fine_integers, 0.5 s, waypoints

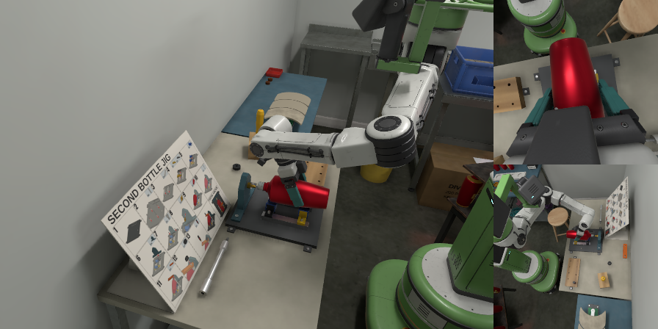R 588 220 108, -44 0 -90, 0 100 0, 85. Base. Camera 530 1092 797, 22 -79 -57, -96 -29 4
58768,22013,10848,-38,-26824,-30,8451,0,0,0

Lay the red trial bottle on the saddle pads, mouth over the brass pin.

60095,22093,10266,-48,-26936,50,7463,-9,0,1
